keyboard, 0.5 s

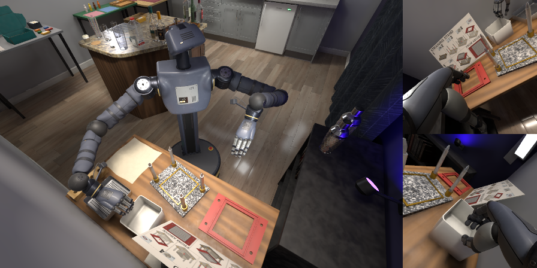R -350 820 300, 28 96 -9, 91 -29 -30, 20, tips 15 29 124, 21 64 125, 4 64 125, -13 65 122, -27 67 109. L 160 696 533, -4 100 -8, 48 9 87, 96, tips 15 12 123, 21 -106 124, 4 -106 125, -12 -107 122, -28 -104 102. Base. Camera 950, -2 75 66, 100 2 0

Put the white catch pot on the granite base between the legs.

R> a1 f53 s1
